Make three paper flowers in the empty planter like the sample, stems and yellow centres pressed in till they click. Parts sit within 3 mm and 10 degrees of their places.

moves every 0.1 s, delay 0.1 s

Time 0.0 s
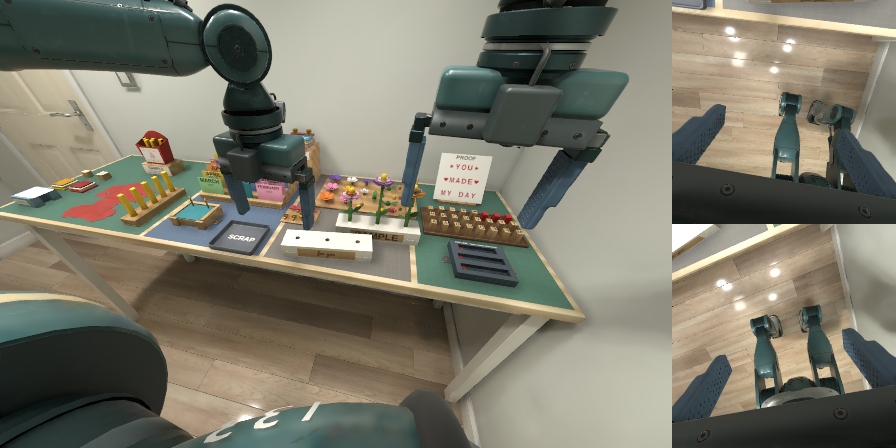C538 R534533298499600501594501467110e596490256 L475552320500600500594500467110e403494295

hold
R500498500 L500497500
R500491500e500491500 L500491500e500491500
R500483500e500482500 L500483500e500482500
R500476500e500477500 L500477500e500477500
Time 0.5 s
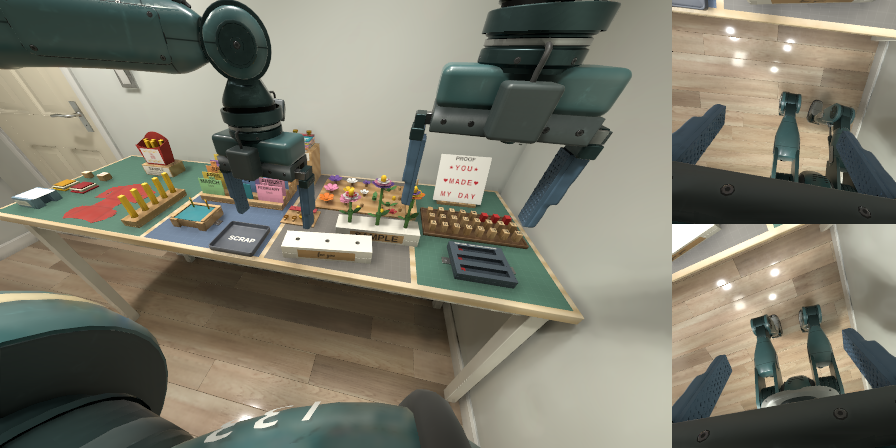C538 R534532298499600501594501467110e596492256 L475551319500600500594500467110e403495294

R500473500e499477500 L500473500e500477499
R500475500e499478500 L500475500e500477499
R500478500e500479500 L500478500e500478500
R500479500e500479500 L500479500e500479500
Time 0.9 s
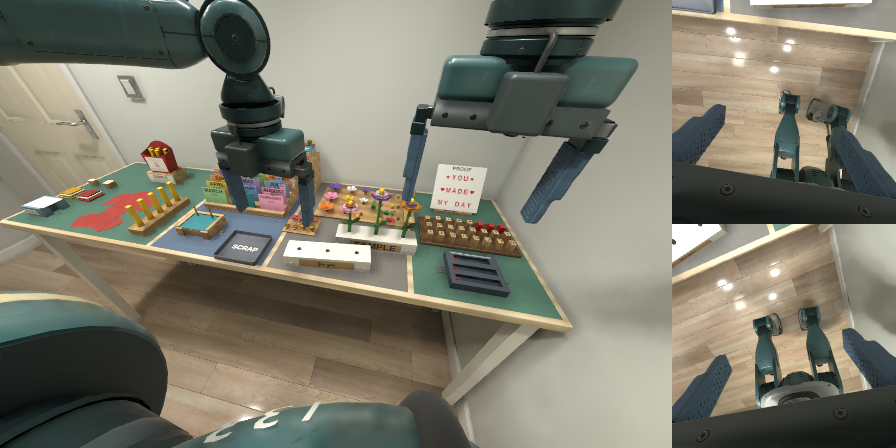C538 R534531298499600501594501467110e595490256 L475550320500600500594500467110e403493294

R500482500e501480500 L500482500e500480501
R500489500e502483500 L500489500e500483502
R500496500
hold
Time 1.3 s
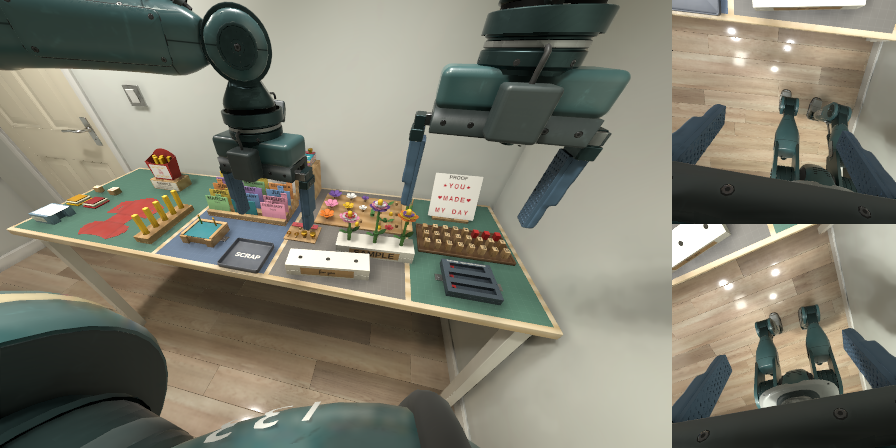C538 R534533298499600501594501467110e596491256 L475552320500600500595500467110e403494295

L500500500
hold
hold
B502500502
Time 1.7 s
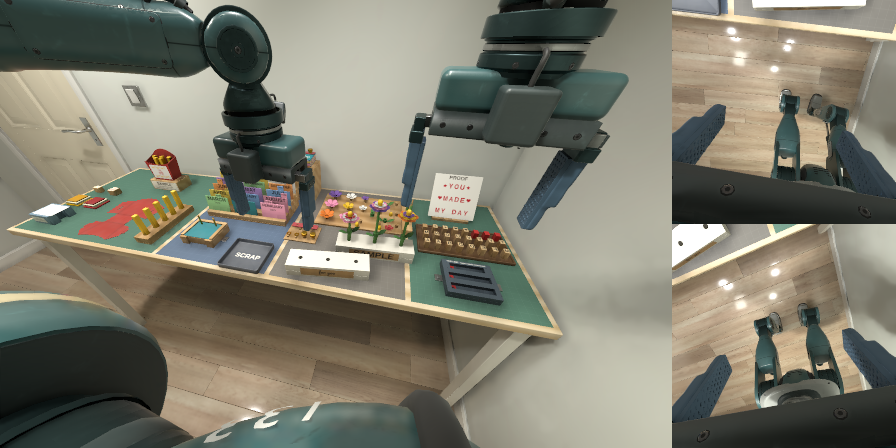C538 R534533298499600501594501467110e596490256 L475552320500600500595500467110e403494295

B507498511
B515496524
B524494537
B532492548
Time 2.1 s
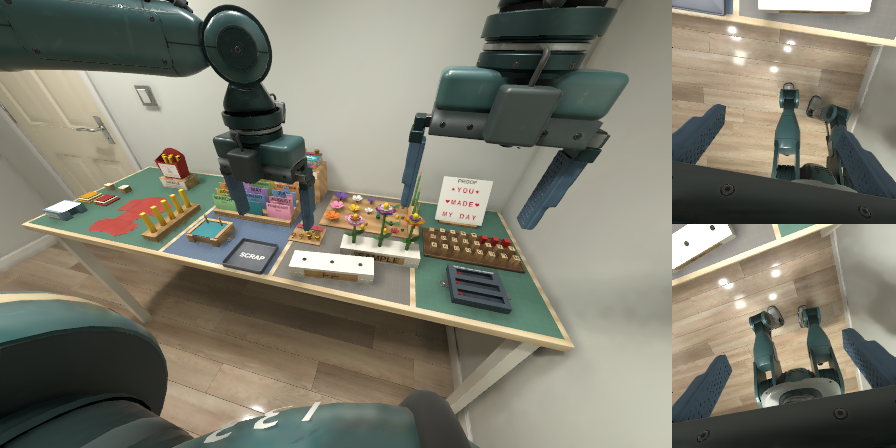C538 R534533298499600501594501467110e596490254 L475552320500600500594500467110e404494295

B538491558
B543491567
B547490573
B549490576
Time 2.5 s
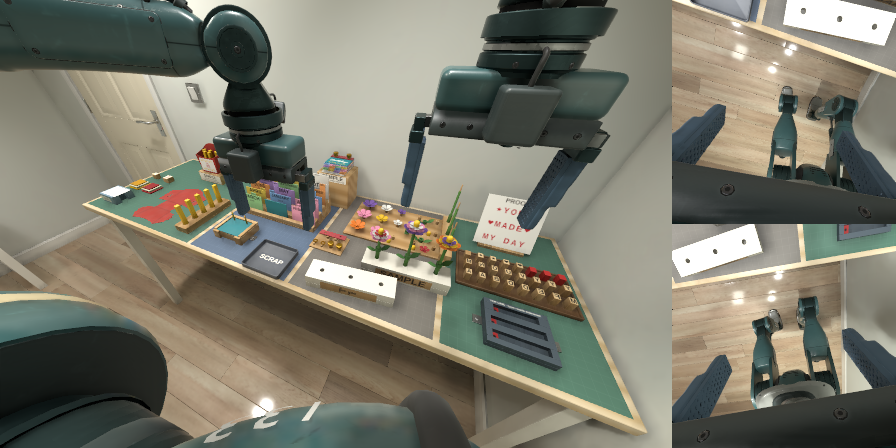C538 R534533298499600501594501467110e595490252 L475552320500600500594500467110e404494295

B550490576
B549490575
B546490571
B542491565
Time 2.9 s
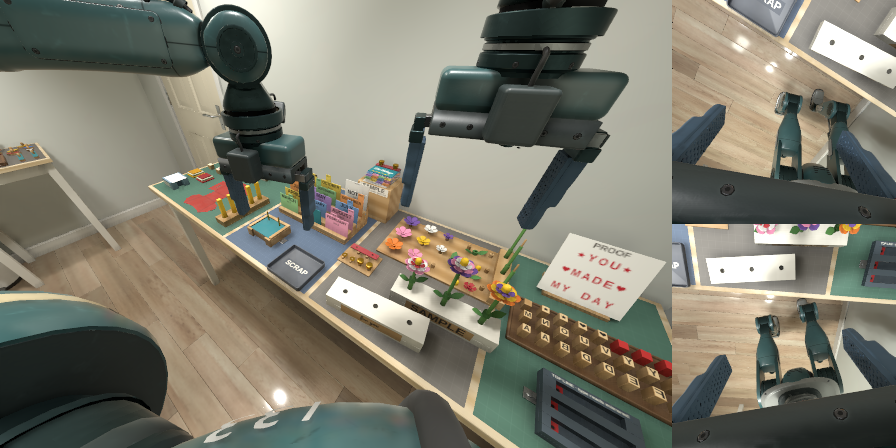C538 R534533298499600501594501467110e595490251 L475552319500600500594499467110e404494295

B536492557
B530493547
B522495535
B514497522
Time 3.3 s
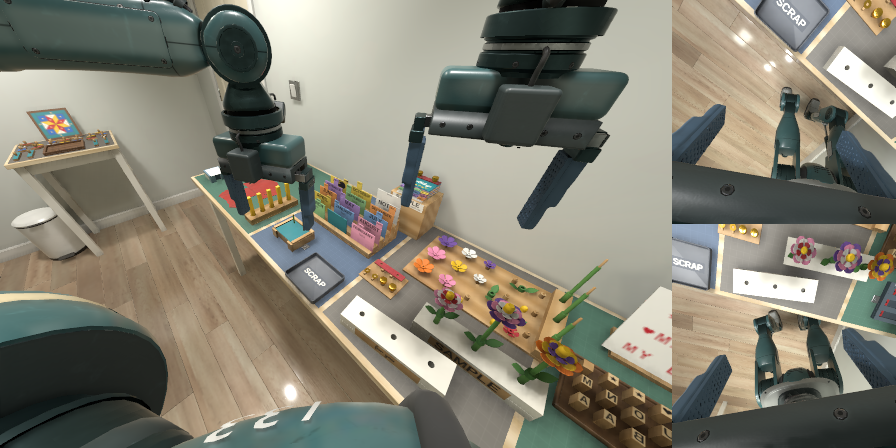C538 R534533298499600500594501467110e595490254 L475552319500600500594499467110e403494295

hold
hold
hold
hold
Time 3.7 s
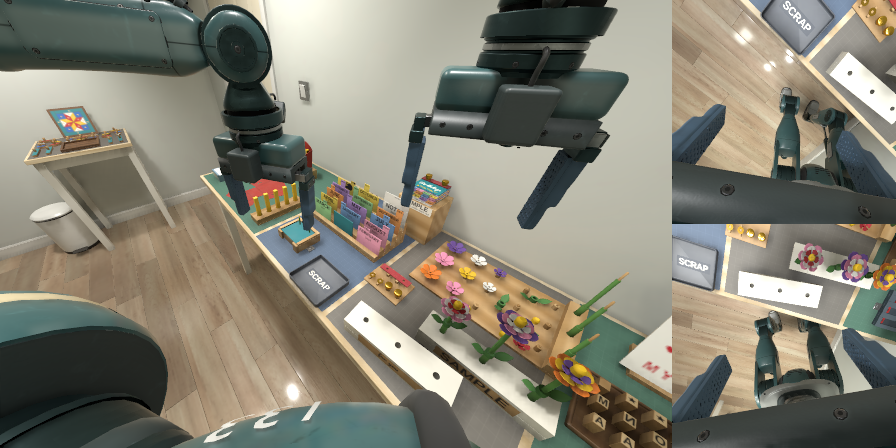C538 R534533298499600501594501467110e596490257 L475552320500600500594500467110e403494295

hold
hold
R504501502500502500500
R514504508501508502500e511508499
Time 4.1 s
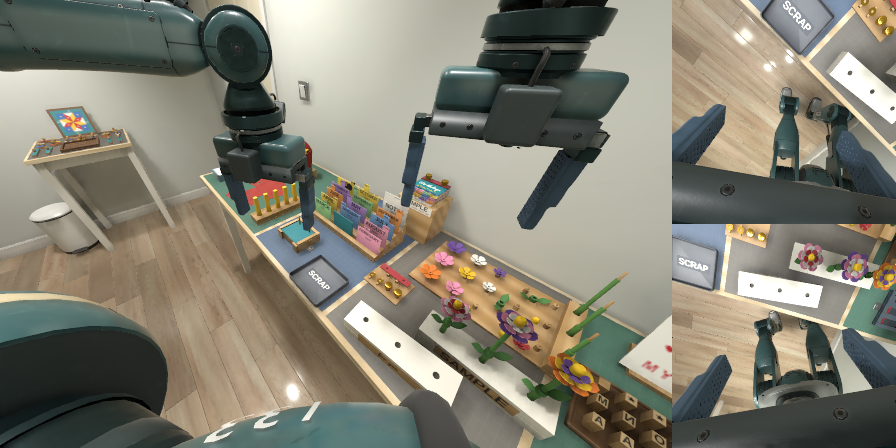C538 R534533298499600501594501467110e596490256 L475552320500600500594500467110e403493295

R529508516501517503500e521518497
R545515522501526504500e530527494
R560522524501533504500e536534490
R571530521501538503500e539539484
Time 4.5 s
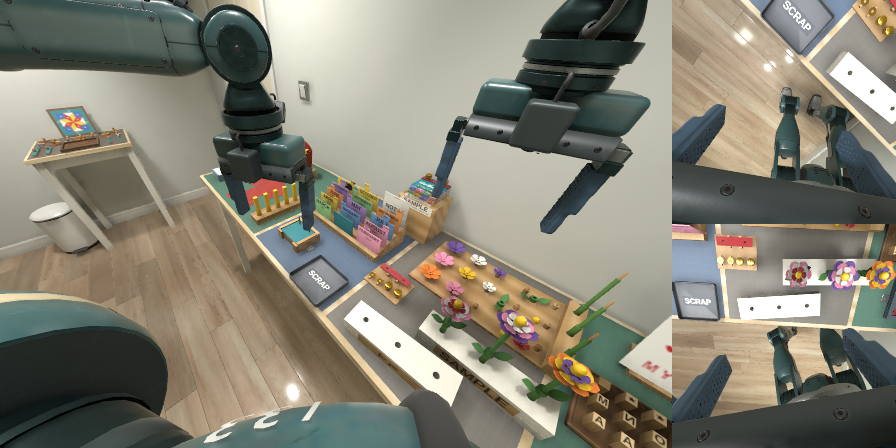C538 R545536304496600502584505446110e604497255 L475552320500600500594500467110e403493295

R578538515499541501500e538541478
R581544507498543500500e534541475
R578545498497541498500e529538472
R570542490496536497500e523532471
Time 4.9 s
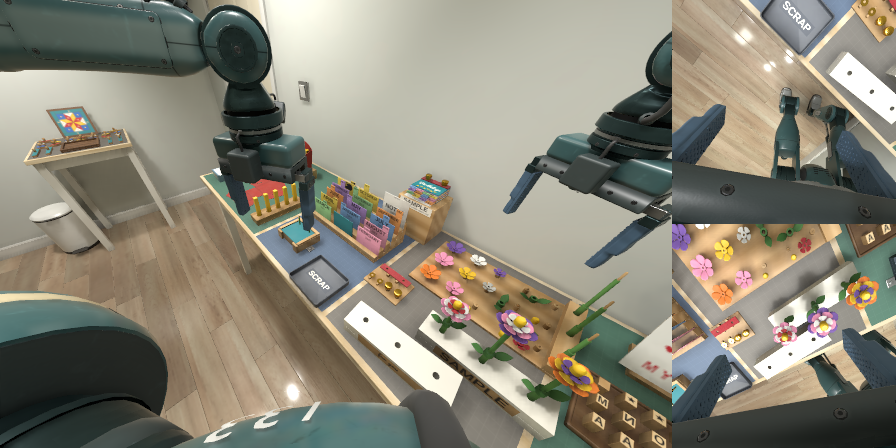C538 R582555311495600504531505405110e620515247 L475552320500600500594499467110e403494295

R556535487496529497500e516524476
R538524488497520497500e510516482
R519513493499510498500
R506504498500503499500
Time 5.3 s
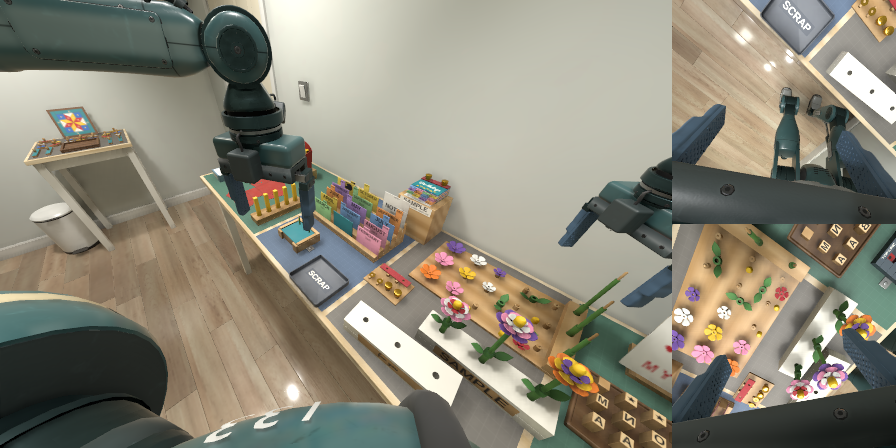C538 R603568306499600500494500400110e627525236 L475552320500600500595500467110e403493295

hold
hold
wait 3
R499500499
hold
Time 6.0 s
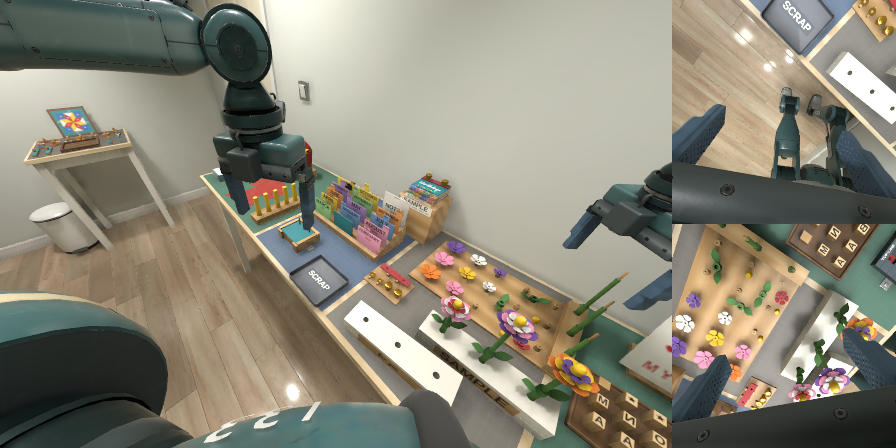C538 R604568306500600500493500400110e628526236 L475552320500600500594500467110e403493295

hold
hold
R508504501500508500460
R516510502500516500460
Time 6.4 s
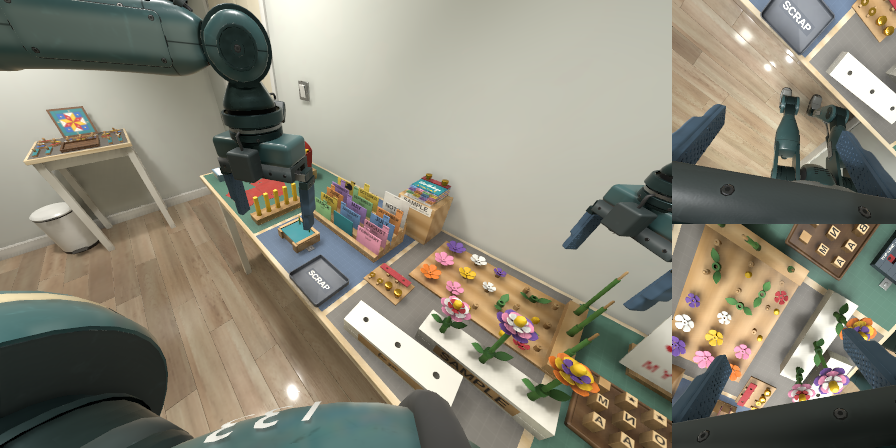C538 R604568306500600500492500400110e628526235 L475552320500600500594500467110e403493295

R525516503500520500460
R532519503500520500460
R536521504500519499460
R537522504500519499460
